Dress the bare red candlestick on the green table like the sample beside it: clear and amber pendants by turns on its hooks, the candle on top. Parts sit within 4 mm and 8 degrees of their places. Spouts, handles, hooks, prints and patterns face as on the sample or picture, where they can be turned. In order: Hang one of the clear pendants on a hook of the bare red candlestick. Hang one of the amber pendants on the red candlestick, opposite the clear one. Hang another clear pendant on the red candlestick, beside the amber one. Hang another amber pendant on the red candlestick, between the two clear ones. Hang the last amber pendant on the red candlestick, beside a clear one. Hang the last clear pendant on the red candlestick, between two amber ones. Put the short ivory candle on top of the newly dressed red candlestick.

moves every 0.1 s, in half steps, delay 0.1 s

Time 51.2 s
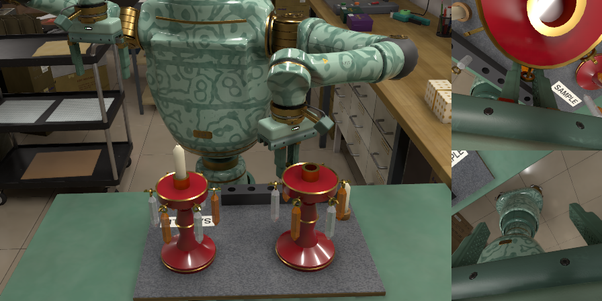C529 R426588500501600501404501528110e369543543 L528625446500600500413500451017e589578485

hold
L500500500
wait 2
L500500500500500500517
hold
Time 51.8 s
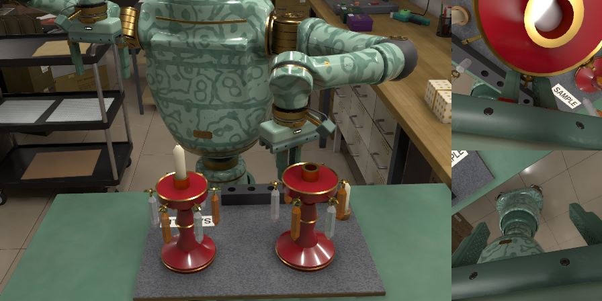C529 R426588500501600501404501528110e369543543 L529626445500600500413500451016e589578485

hold
hold
L500492503
L500478503
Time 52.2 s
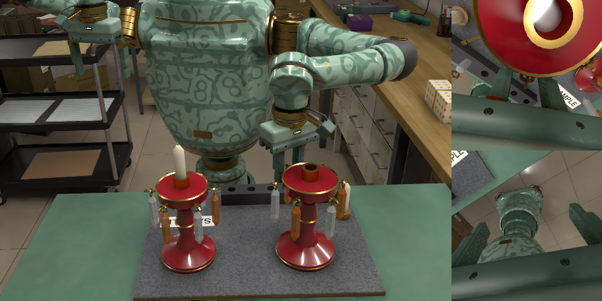C529 R426588500501600501404501528110e369543543 L529627445500600500413500451033e589578485

L500460510500504500500
L505442522500514500500
L514438540500524500500
L530450560500530500500
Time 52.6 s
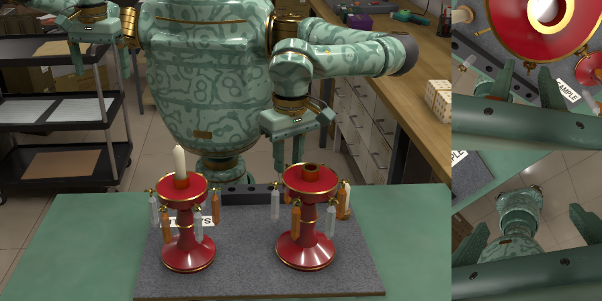C529 R426588500501600501404501528110e369543543 L529619447500600500411500454033e590575486

L540476573500534500500
L545500579501536502500
L543522576503538500500
L542542572502538499500
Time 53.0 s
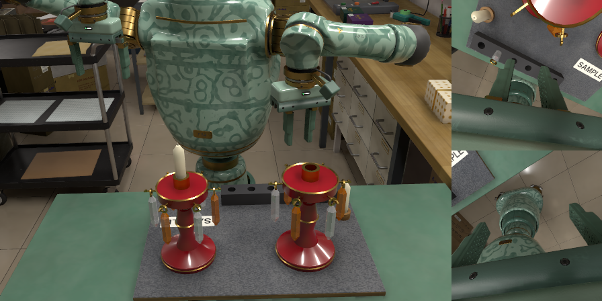C529 R426588500501600501404501528110e369543543 L537613461500600499403500476033e600574494

L538556564502536499500
L535566557502536499500
L526568546502534499500
L516562530501528502500
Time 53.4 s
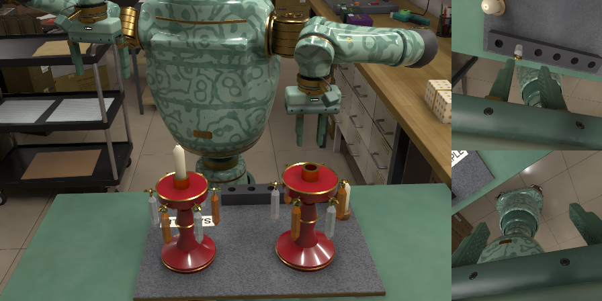C529 R426588500501600501404501528110e369543543 L545624474500600500400500503034e609580507

L508546517501520502500
L503530508500512500500
L502514503500506500500
L501504502500502500500
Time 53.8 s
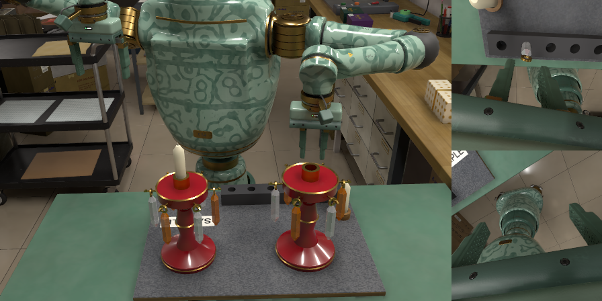C529 R426588500501600501404501528110e369543543 L547635478500600500402499519033e612582511

L500500500
hold
hold
hold
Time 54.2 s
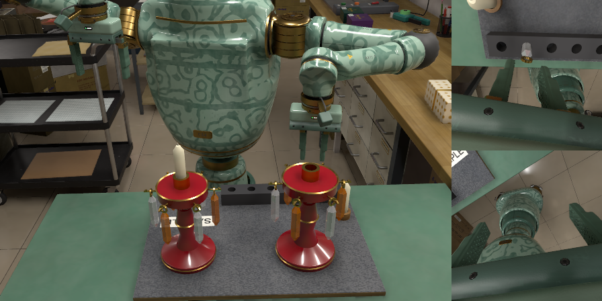C529 R426588500501600501404501528110e369543543 L547635478500600500402499520033e612582512

L500514500
L500528500
L501538502
L501540502
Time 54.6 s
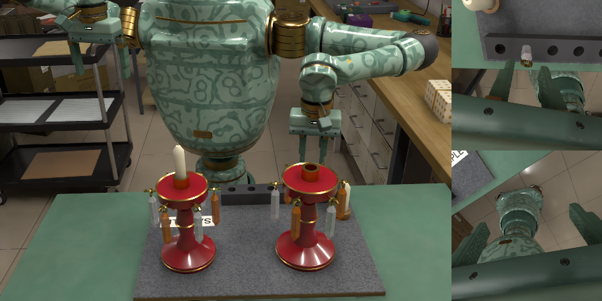C529 R426588500501600501404501528110e369543543 L547639478500600500402499519033e612583511

L501534502
L500526500
L498518501
L498510501
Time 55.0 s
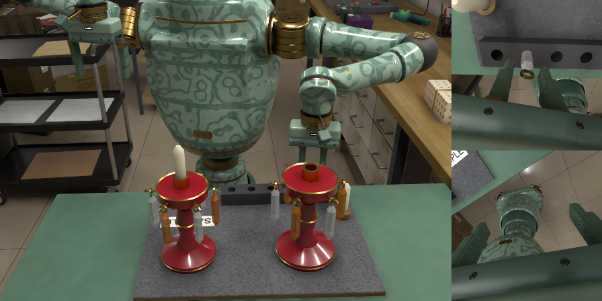C529 R426588500501600501404501528110e369543543 L547646478499600501402499519033e612584511

hold
L501500502
L501500502500500500476
hold
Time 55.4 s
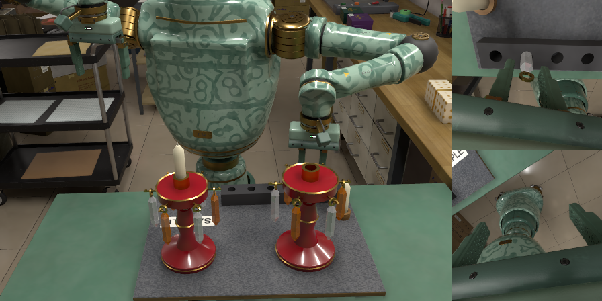C529 R426588500501600501404501528110e369543543 L547647479499600500402499519033e612584511

L500498500
hold
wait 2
L500486500
L500470500
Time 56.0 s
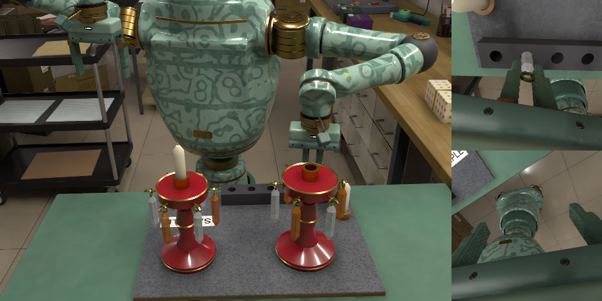C529 R426588500501600501404501528110e369543543 L547647478499600501402499519017e612584511

L500452500500504500500
L501440494500506500500
L502430470500514500500
L504432443502524499500
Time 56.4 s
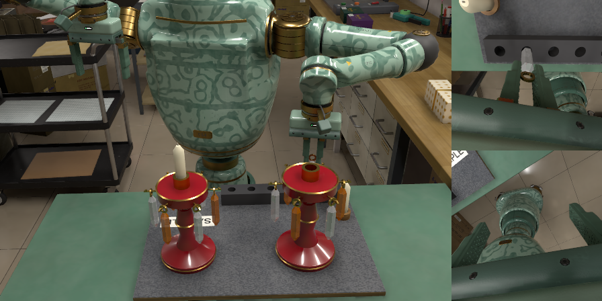C529 R426588500501600501404501528110e369543543 L547638478499600500402499522017e612583512

L505446419502528499500e475486456
L506464408499528498500e470488452
L507478413497524500500e472494458
L507490428497520500500e474498464
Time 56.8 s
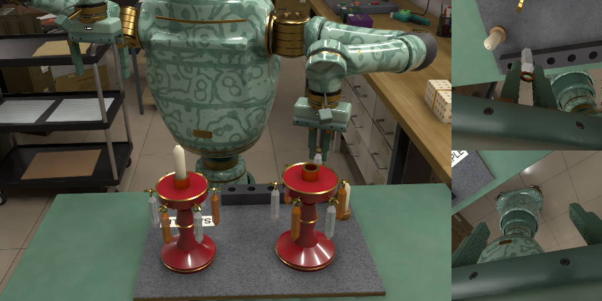C529 R426588500501600501404501528110e369543543 L548626463500600501408500539017e607580504

L504496451497514500500
L502498473499508498500
L501498489500504500500
hold
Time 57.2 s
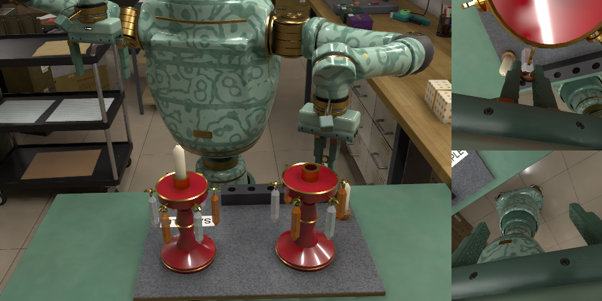C529 R426588500501600501404501528110e369543543 L549625451500600500413500549017e603580498

hold
hold
L498502497
L495504494
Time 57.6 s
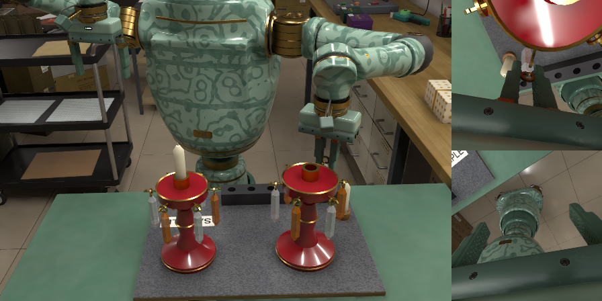C529 R426588500501600501404501528110e369543543 L549625451500600500413500550017e603580498

L493504488
L490500485
L489498483
L490500485
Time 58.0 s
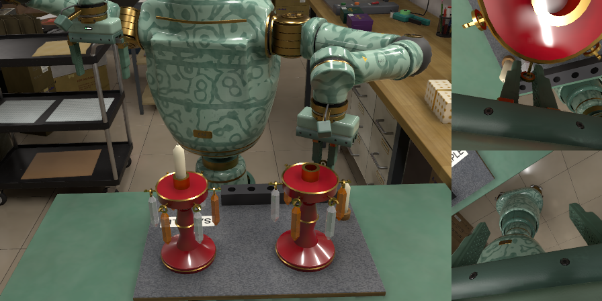C529 R426588500501600501404501528110e369543543 L547626448500600501413500550017e601580496

L493504488
L497506492
L498504497
hold
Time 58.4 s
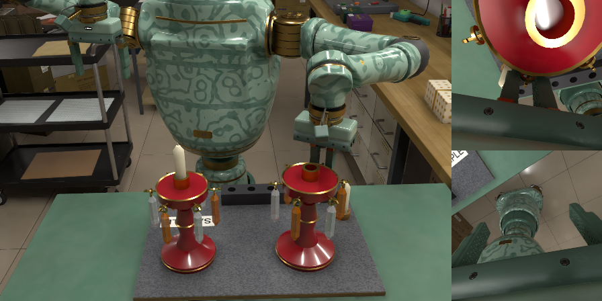C529 R426588500501600501404501528110e369543543 L546627445500600500413500550017e599581494

hold
hold
L501500502500500500516
hold
hold
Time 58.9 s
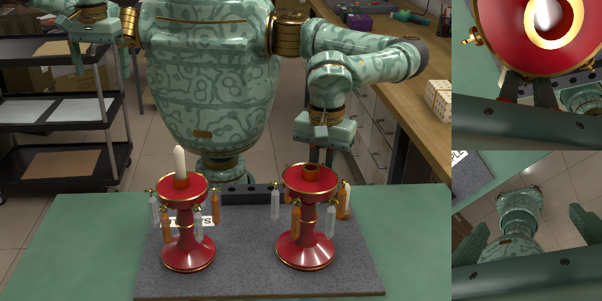C529 R426588500501600501404501528110e369543543 L545627445500600500413500550032e599581493

hold
L501490502500500500509
L502476503
L509458511500494500500
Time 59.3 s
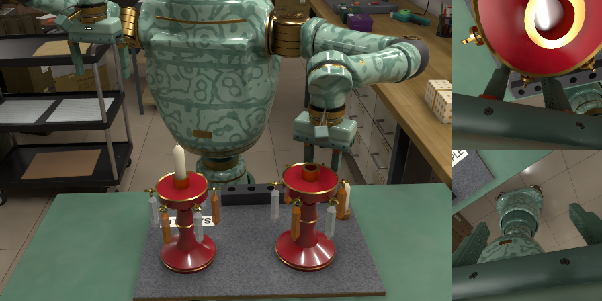C529 R426588500501600501404501528110e369543543 L546626445500600500413500550042e599581494

L524440524500484500500
L542450540500472500500
L561486554500464500500
L565530553500462500500
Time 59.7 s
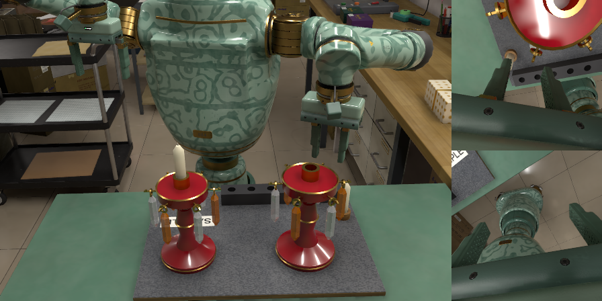C529 R426588500501600501404501528110e369543543 L550616450500600500408500540042e603577498

L555564543500462500500
L536580530502464499500
L521580517502468499500
L509562508500476500500
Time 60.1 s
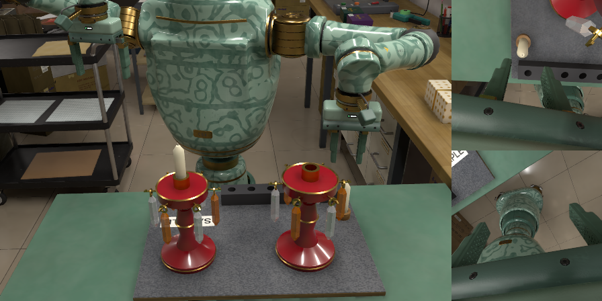C529 R426588500501600501404501528110e369543543 L562628459500600500401500514042e612580511

L502540503500486500500
L501520502500494500500
hold
L500500500
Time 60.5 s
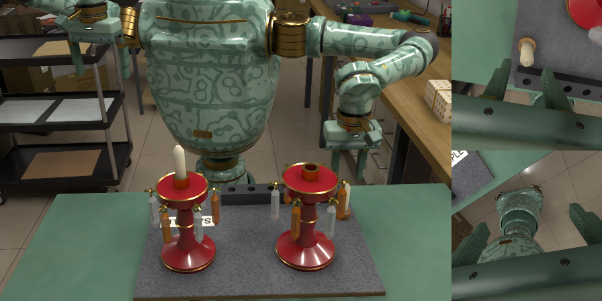C529 R426588500501600501404501528110e369543543 L563637460500600501400500502042e612582513

hold
hold
hold
L500516500
L500534500
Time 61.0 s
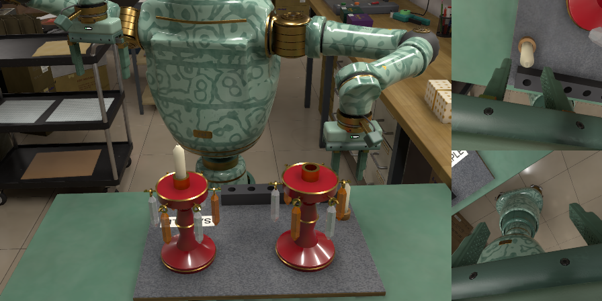C529 R426588500501600501404501528110e369543543 L563638459500600500400500501042e612582513

L500548500500498500500
L500548500
L498544501
L500534503
